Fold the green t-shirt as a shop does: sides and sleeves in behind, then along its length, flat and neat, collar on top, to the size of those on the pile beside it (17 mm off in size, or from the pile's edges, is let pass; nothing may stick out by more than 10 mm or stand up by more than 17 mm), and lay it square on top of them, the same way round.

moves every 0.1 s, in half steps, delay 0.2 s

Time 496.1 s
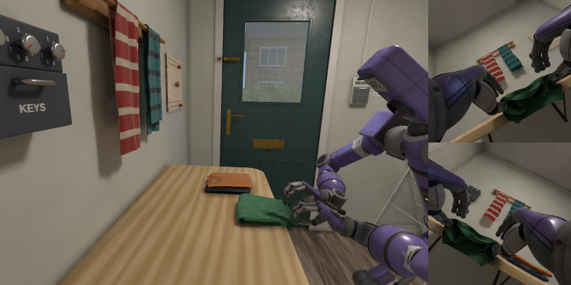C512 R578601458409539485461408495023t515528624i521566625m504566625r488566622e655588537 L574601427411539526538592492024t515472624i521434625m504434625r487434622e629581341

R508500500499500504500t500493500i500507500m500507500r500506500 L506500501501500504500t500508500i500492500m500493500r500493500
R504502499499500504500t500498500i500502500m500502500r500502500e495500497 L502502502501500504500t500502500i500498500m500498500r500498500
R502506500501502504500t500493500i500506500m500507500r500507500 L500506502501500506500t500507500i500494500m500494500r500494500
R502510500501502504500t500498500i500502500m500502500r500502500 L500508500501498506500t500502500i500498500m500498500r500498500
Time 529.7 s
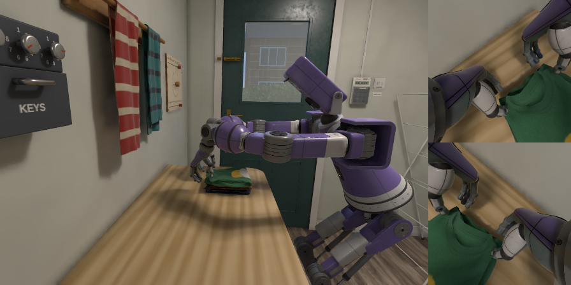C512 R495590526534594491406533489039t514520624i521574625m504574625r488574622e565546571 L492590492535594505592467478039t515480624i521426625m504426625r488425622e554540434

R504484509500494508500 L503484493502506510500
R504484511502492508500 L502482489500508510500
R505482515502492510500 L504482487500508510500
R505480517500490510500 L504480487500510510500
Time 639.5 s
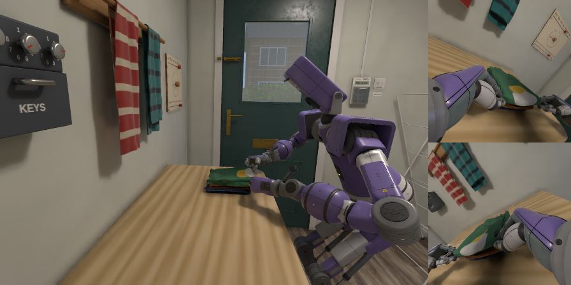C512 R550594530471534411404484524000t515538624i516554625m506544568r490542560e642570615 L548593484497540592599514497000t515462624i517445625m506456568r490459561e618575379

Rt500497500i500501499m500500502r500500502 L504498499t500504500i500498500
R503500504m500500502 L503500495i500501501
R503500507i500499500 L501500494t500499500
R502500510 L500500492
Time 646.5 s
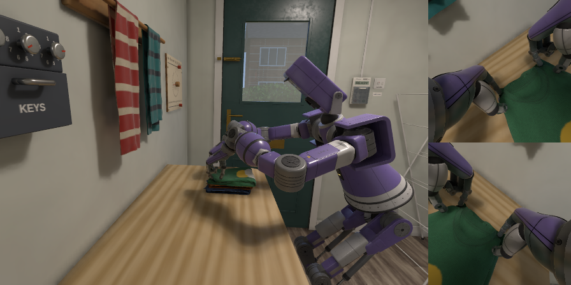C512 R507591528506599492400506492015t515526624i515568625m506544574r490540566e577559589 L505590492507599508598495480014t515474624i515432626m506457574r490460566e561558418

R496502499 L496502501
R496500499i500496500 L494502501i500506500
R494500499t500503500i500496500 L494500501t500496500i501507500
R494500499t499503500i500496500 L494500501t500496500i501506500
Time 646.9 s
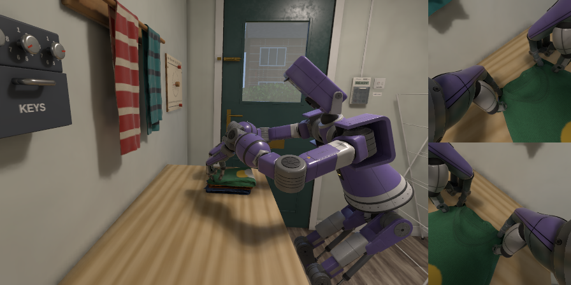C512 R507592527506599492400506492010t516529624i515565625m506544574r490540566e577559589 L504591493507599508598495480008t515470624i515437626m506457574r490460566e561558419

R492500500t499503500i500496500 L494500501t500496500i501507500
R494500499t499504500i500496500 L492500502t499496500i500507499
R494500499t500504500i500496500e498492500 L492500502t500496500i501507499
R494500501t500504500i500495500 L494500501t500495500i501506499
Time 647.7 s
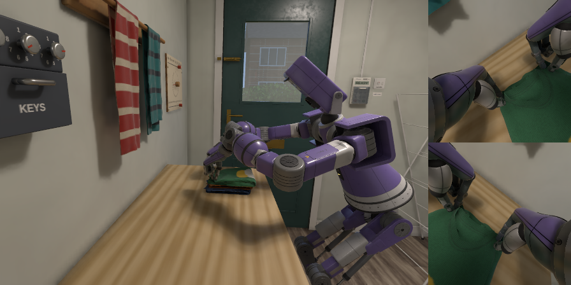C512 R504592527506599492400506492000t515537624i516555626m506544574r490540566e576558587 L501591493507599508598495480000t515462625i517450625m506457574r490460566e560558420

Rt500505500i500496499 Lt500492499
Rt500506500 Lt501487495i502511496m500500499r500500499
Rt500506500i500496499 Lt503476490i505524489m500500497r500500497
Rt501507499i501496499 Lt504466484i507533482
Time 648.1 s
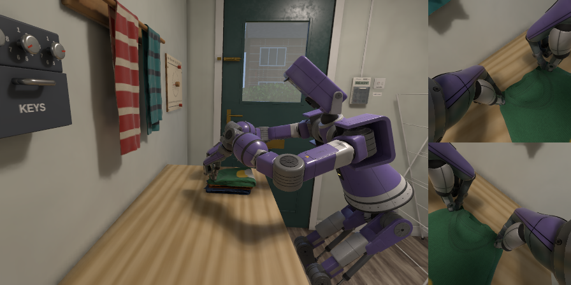C512 R504592527506599492400506492000t515540625i517551625m506544574r490540566e576558587 L501591493507599508598495480000t514459626i516448626m506457574r490460566e560558420

Rt501505498i501498499 Lm500500497r501500497
Rt502517494i503485494m500500498r500500498 Lm500500497r501500497
Rt503528489i504475488m500500497r500500497 Lt507468485m500500497
Rt504535484i505470483m500500497r500500497 Lm500500497r500500497
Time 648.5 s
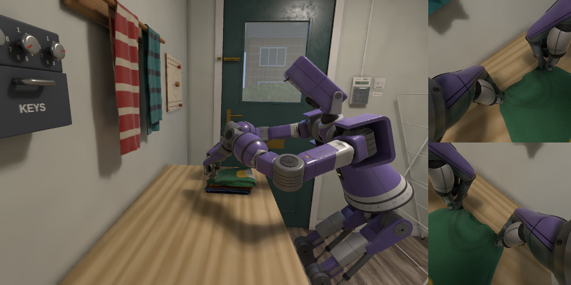C512 R504592527506599492400506492000t515541625i517551626m506544574r490540566e576558587 L501591493507599508598495480000t511456625i517450625m506456570r490460562e560558420

Rm500500497r500500497 Lm500500497r500499497
Rt507535484i505470483m500500497r500500497 Li506530483m500500497
Rt511530486i505476485m500500497r500500497 Lm500500497r500499498
Rt510526488i504482489m500500497r500500497 Lm500500497r499499499
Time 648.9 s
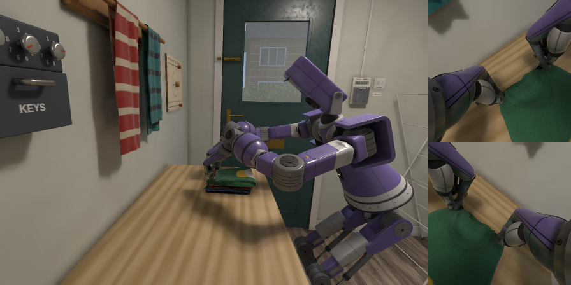C512 R504592527506599492400506492000t508550622i519540621m506545570r490540562e576558587 L501591493507599508598495480000t511456625i517450625m506456567r490459558e560558420

Ri504481488m500500497r500501497 Lm500499498r499499499
Rm500500497r500501497 Lm500499498r500499499
Rm500500497 Lr500499499
Rm500500497r500501498 Lr500499499
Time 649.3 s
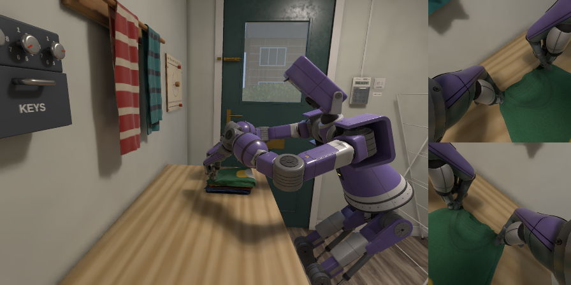C512 R504592527506599492400506492000t508551622i519540621m506547569r490541558e576558587 L501591493507599508598495480000t511456625i517450625m506455564r490458557e560558420

hold
Rr499501499
hold
Rr500501500
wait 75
Li506530483
hold
hold
hold
hold
hold
hold
hold
hold
hold
hold
hold
hold
hold
hold
hold
hold
hold
hold
hold
hold
hold
hold
hold
hold
hold
hold
hold
hold
hold
hold
hold
hold
hold
hold
hold
hold
hold
hold
hold
hold
hold
hold
hold
hold
hold
R500498500 L500498500
R500494500 L500496500
R500492500 L500492500
R500490500i504482489m500499499 L500490500t507470486
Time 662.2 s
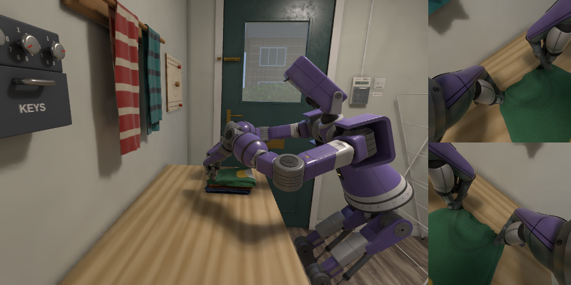C512 R504592527506599492400506492000t508552622i519539621m506549568r490543556e576558587 L501591493507599508598495481000t511456625i517450625m506455563r490457555e560558420

R500486500500498500500t510514494i502492495m500498500r500499502 L500486500498500498500t506481492i503519491m500500502r500501502
R500484502t507489502i498514504m500496503r500499505 L500484500t505502498i500498499m500501504r500501505
R500484502498498502500t505479502i497521504m500497503r500497509 L498484500500500498500t504516500i498490500m500503509r500502509
R501484504498496502500t505481502i496526505m500497505 L498486500499500496500i497483501m500502508r500502508
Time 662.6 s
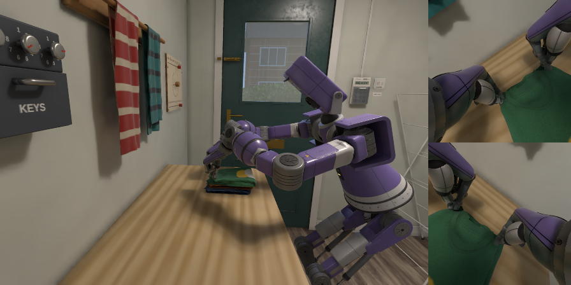C512 R504590527506599492400506492000t508552622i519540621m506548569r490543556e576557587 L501589493507599508598494481000t511457625i517450625m506455563r490457556e560557421

R499484504t505482503i497523505r500499505 L500486500499500496500t501513501i498485501m500500506r500501505
R499486504500496500500t505488501i498512501m500499501 L500486500499500496500t500506500m500499503
R498488509498494500500m500499501 L498488502499498494500
R497486517498492502500 L499490504498498492500
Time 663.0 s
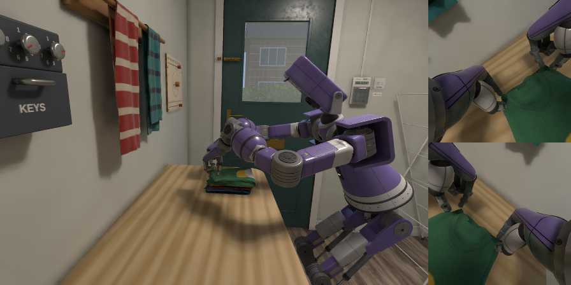C512 R504586528505599491401504490005t512533624i515563626m506544574r490540565e576556588 L501586493510599507598492481010t515471625i515435626m506457573r490460565e559555422

R495486527497488505500i500501500 L498492511498498490500
R492488534497484505500 L499492515498498488500
R492490540497484505500 L498492519497498484500
R490490543497484505500 L498492519497498482500
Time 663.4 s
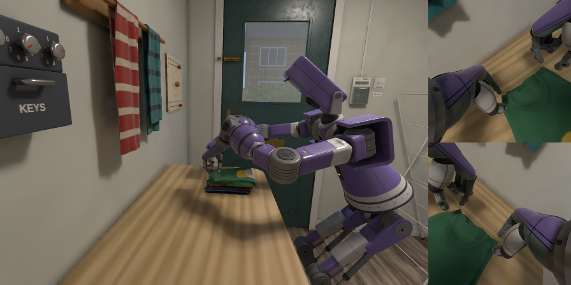C512 R503583531504599490401502484014t515527624i515567625m506543575r490540566e578555590 L501584494515599506597487482014t515474624i515433626m507457574r490460566e557553425

R490490541495484505500 L498494521497498482500
R491492538495484505500 L498496523497498484500
R492496534496486503500 L498498521497498484500
R494498530498490502500 L498500519497498484500
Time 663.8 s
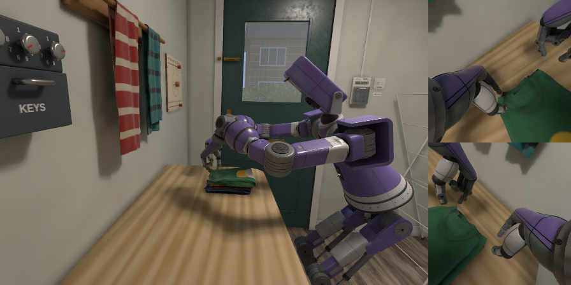C512 R501581539502599488404498472014t515526624i515567625m506543575r490540566e581555595 L501582498527596504595474484014t515474624i515432626m507457574r490460566e555550433

R494498524498490502500 L498500519497498486500
R494498524497490505500 L499500516497496486500
R494500522497490505500 L499502516497496486500
R496500521498492502500 L499504516497498486500
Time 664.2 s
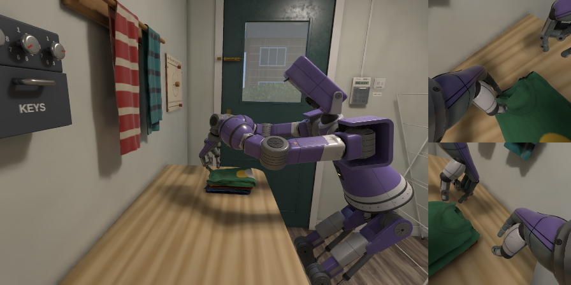C512 R500580546501599486407496463014t515526624i515567625m506543575r490540566e584555597 L501582502537593503592463486014t515474624i515432626m507457574r490460566e553547442

R495498517498492502500 L499504516498498488500
R495498517498492502500 L499504515498498488500
R497500515498492500500 L501504514498498490500
R496500513 L500506512496500491500
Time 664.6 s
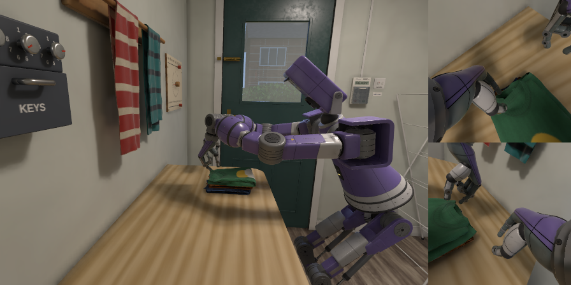C512 R499580550499599485410493457014t515526624i515567625m506543575r490540566e585555598 L501582506547588502588454488014t515474624i515432626m507457574r490460566e553545450

R498500509500496502500 L500506510497500493500
R497500507500496502500 L500504508499500494500
L501502506499498496500
R498500502 L501502504
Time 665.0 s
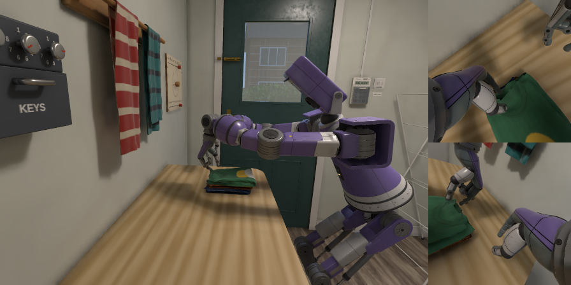C512 R498580553499599484412492453014t515526624i515567625m506543575r490540566e585555599 L502583508553585501584447490014t515474624i515432626m507457574r490460566e553543457

L500502502500500498500
hold
hold
hold
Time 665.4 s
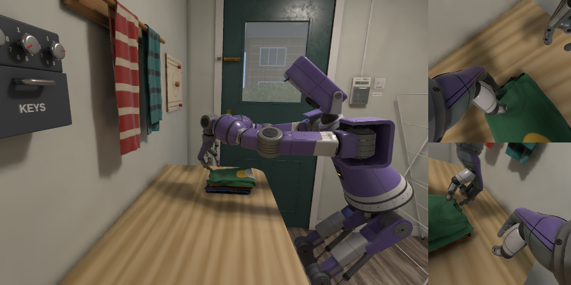C512 R498580553499599484412492453014t515526624i515567625m506543575r490540566e585555598 L502584509555584501583445491014t515474624i515432626m507457574r490460566e554542460

L498502498
L498504500
L500508500
L502510500
L502512500
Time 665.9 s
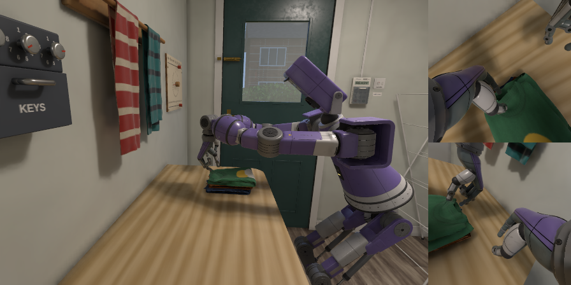C512 R498580553499599484412492453014t515526624i515567625m506543575r490540566e585555598 L502584509555583501583445491014t515474624i515432626m507457574r490460566e554542460

L500512500
L500512500
L502512500
L504510499
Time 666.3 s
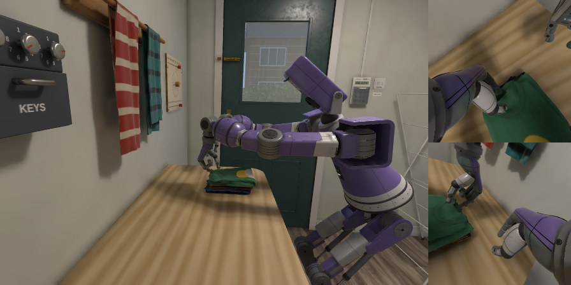C512 R498580553499599484412492453014t515526624i515567625m506543575r490540566e585555598 L502586509555583501583445491014t515474624i515432626m507457574r490460566e554543460

L504510499
L504510499
L504510501
L506508501
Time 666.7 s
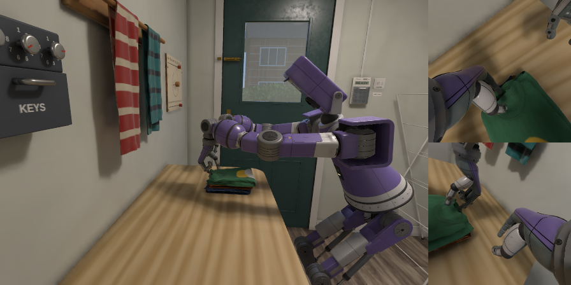C512 R498580553499599484412492453014t515526624i515567625m506543575r490540566e585555598 L503589509555584501583445491014t515474624i515432626m507457574r490460566e554545459

L508508498e499504484
Re500496502 L510506498
L510502500
L510500500
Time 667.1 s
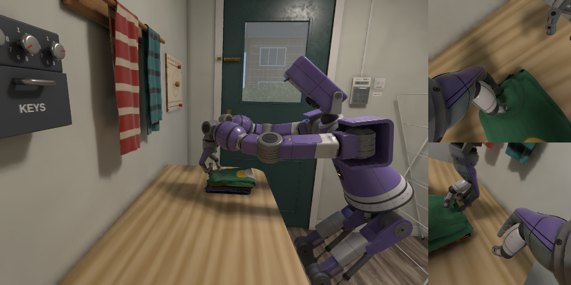C512 R498580554499599484412492453014t515526624i515567625m506543575r490540566e585555598 L504591509555583501583445491014t515474624i515432626m507457574r490460566e554547457

L508500498
L508500498
L506500501
L506500499
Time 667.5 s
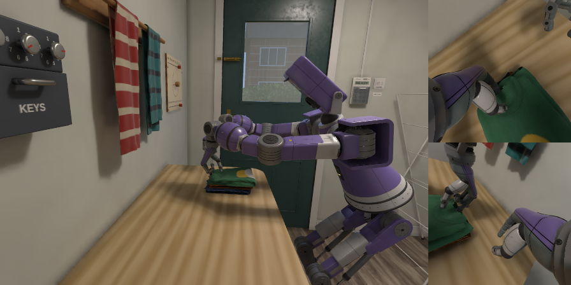C512 R498580553499599484412492453014t515526624i515567625m506543575r490540566e585555599 L506591509555584501583445491014t515474624i515432626m507457574r490460566e554548454

L504500499t500496500i500504500
L500500500t500494500i500506500
L496500501t500494500i500507500
L494500501t500495500i501507500
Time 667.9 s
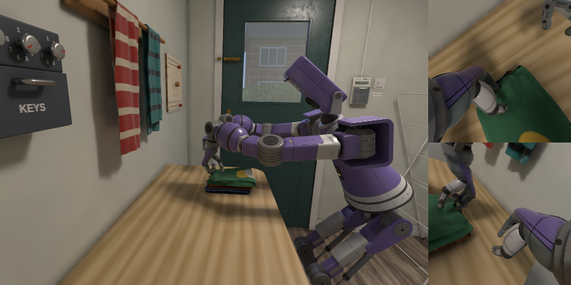C512 R498580553499599484412492453014t515526624i515567625m506543575r490540566e585555599 L507591509555583501583445491013t515473625i515433626m507457574r490460566e554548453

Lt500495500i501507500
L496502501t500495500i501507500
L494502501t500495500i501507500
L494502501t500495500i501507499
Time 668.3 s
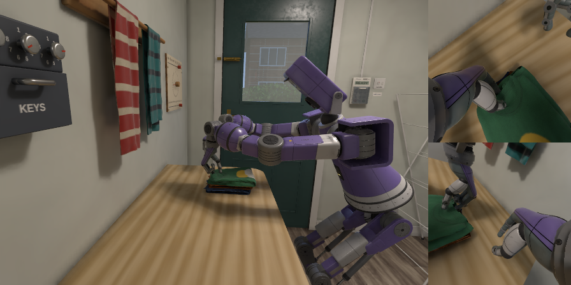C512 R498580553499599484412492453014t515526624i515567625m506543575r490540566e585555599 L506591509555583501583445491002t515466625i516442626m507457574r490460566e554548454

L496502501t500495500i501507498
L496504501t500494499
L496504501t500492499
L496502501t500494498i500504499
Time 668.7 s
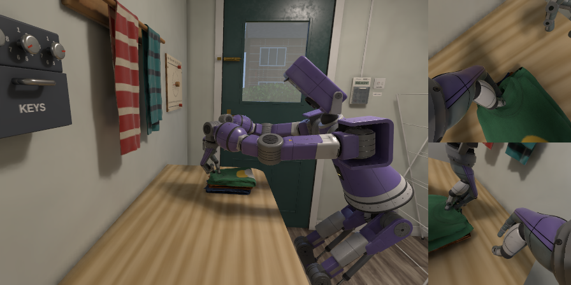C512 R498580553499599484412492453014t515526624i515567625m506543575r490540566e585555599 L505591509555583501583445491000t515462625i517448626m506457574r490460566e554547455

Lt501490497i501509497m500500498r500500499
Lt502486495i503514495m500500497r500500497
Lt502485495i503514495m500500497
Lt501484495i502514495m500500497r500500497
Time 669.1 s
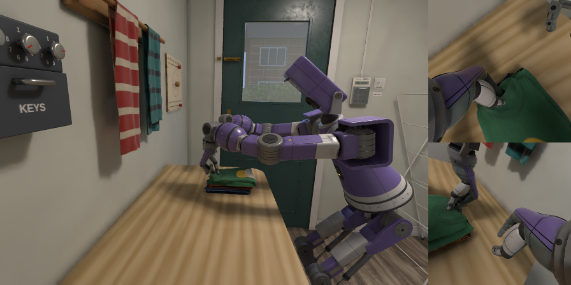C512 R498580553499599484412492453014t515526624i515567625m506543575r490540566e585555599 L505592509555583501583445491000t515461625i516448626m506457574r490460566e554547456

Lt500482494i501514494m500500497r500500497
Lm500500497
Lm500500497r500499497
Li502516494m500500497r500499497
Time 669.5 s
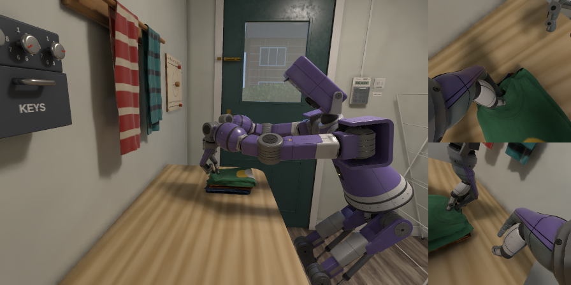C512 R498580553499599484412492453014t515526624i515567625m506543575r490540566e585555599 L505592509555583501583445491000t515461625i517448626m507457569r490460561e554547456

Lm500500497
L500498500m500500497r500499498
Lm500499498r500499498
L498496500m500499498
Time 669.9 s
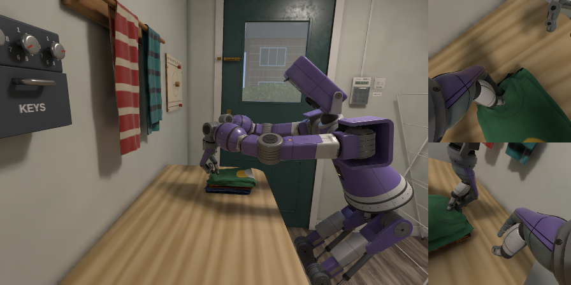C512 R498580553499599484412492453014t515526624i515567625m506543575r490540566e585555599 L505592509555583501583445491000t514460625i516447626m507456566r490459558e554547456

L496494501m500499499r500499499
L496494501
L496494501
L496496501
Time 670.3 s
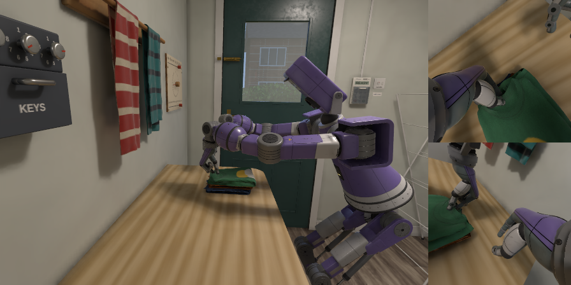C512 R498580553499599484412492453014t515526624i515567625m506543575r490540566e585555599 L504591509555583501583445491000t514461625i516447626m507455563r490457556e554547456

L496496503
L494498503
L494498501
L494500501
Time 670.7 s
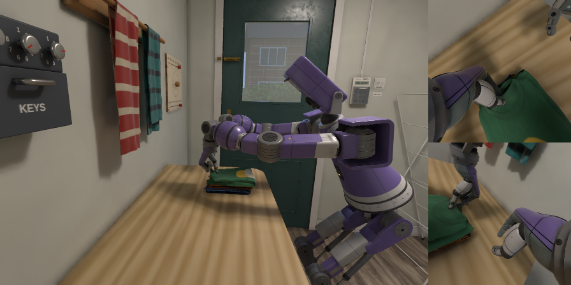C512 R498580553499599484412492453014t515526624i515567625m506543575r490540566e585555599 L503590509555583501583445491000t514461625i516447626m507455563r490457556e554546458

L492500502
L492500502
L494498501
L494498501
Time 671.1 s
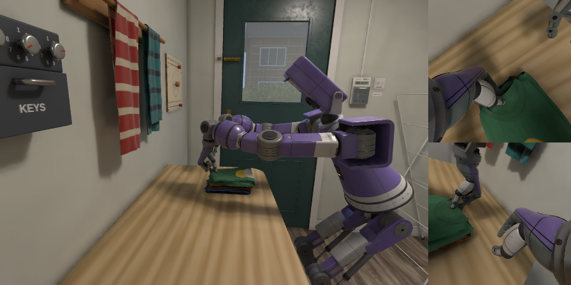C512 R498580553499599484412492453014t515526624i515567625m506543575r490540566e585555599 L502590510555583501583445491000t515461625i516447626m507455563r490457556e554545460

L494500501
hold
L498500500
L498500500
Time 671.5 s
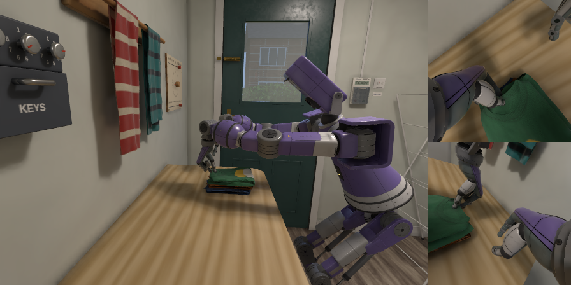C512 R498580553499599484412492453014t515526624i515567625m506543575r490540566e585555599 L501590510555583501583445491000t515461625i516447626m507455563r490457556e554543462

hold
hold
hold
L498500500e502492498
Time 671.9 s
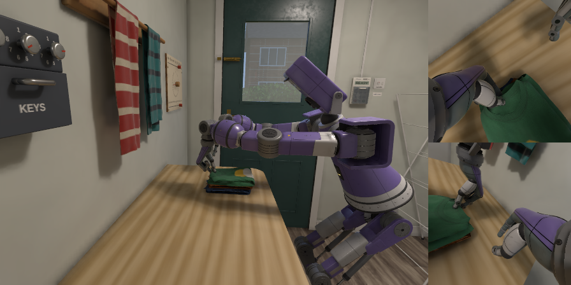C512 R498580553499599484412492453014t515526624i515567625m506543575r490540566e585555599 L500590510555583501583445491000t515461625i516447626m507455563r490457556e554543463

L496500501e502488502
L494500501e503490507
L494500501e502490512
L494500501
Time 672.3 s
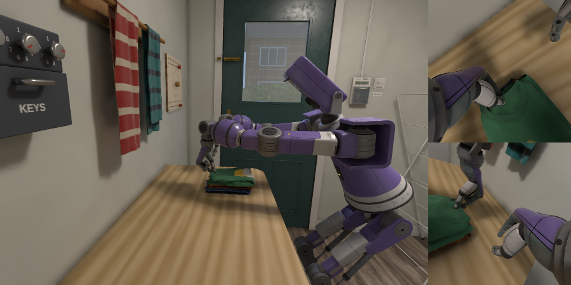C512 R498580553499599484412492453014t515526624i515567625m506543575r490540566e585555599 L500590510555583501583445491000t515461625i516447626m507455563r490457556e554542463

L494500501
L494502501
L492500502
L494500501
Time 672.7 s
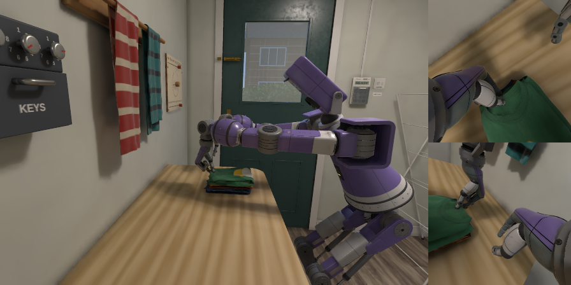C512 R498580553499599484412492453014t515526624i515567625m506543575r490540566e585555599 L499590510555583501583445491000t515461625i516447626m507455563r490457556e555540466

L494500501
L496504501
L496504503
L498506500
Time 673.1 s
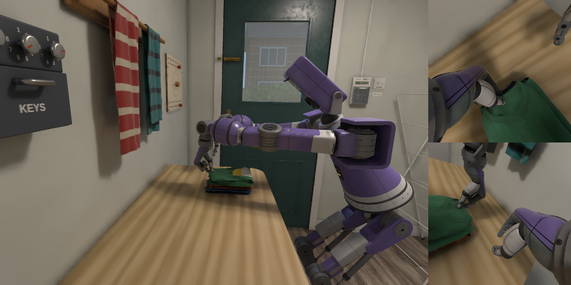C512 R498580553499599484412492453014t515526624i515567625m506543575r490540566e585555599 L497590510555583501583445490000t515461625i516447626m507455563r490457556e556539470

L498504500
L498504498
L498502500
hold
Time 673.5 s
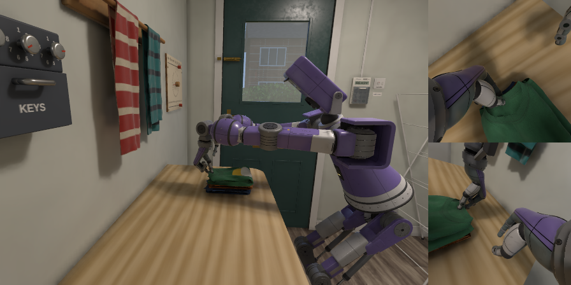C512 R498580553499599484412492453014t515526624i515567625m506543575r490540566e585555599 L497591510555583501583445491000t515461625i516447626m507455563r490457556e557539473

hold
hold
R500500498498502498500
R499500496497504494500 L500498500
R498502492498506490500 L500496500502498500500
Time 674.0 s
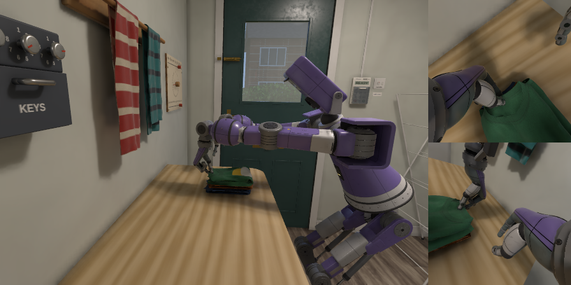C512 R498580553499599484412492453014t515526624i515567625m506543575r490540566e585555599 L497591511555583501583445491000t515461625i516447626m507455563r490457556e558538475

R498502488498510488500
R497504484495514485500 L500496498504498501500
R497504484495516483500 L502496500
R497504482494518479500 L502494498504498499500
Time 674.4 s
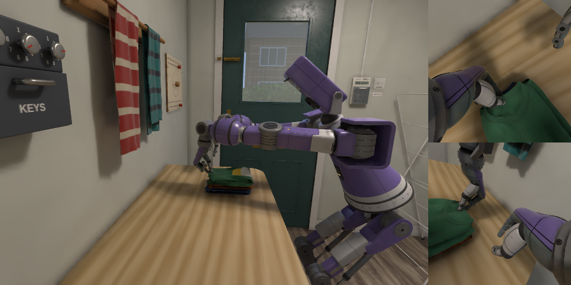C512 R498581552504598482410496457014t515526624i515567625m506543575r490540566e583554597 L497591511555583502583445491000t515461625i516447626m507455563r490457556e557538473

R497504482494518479500 L502494500504498499500
R496506480491518477500 L500492498504496499500
R494504481494518479500 L500494498504496499500e495494487
R496504480494520479500 L500494500506498499500e495492487
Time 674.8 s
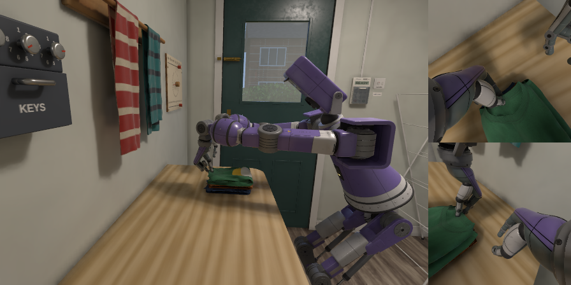C512 R497581548516596476405508469014t515526624i515567625m506543575r490540566e579553593 L497589511555584505584446490000t515461625i516447626m507455563r490457556e555540467

R496506480493520477500 L502494498506498499500
R497506482493518477500 L502494500
R496504480494518479500 L500494500504498499500
R497506482494520479500 L500494500504496499500
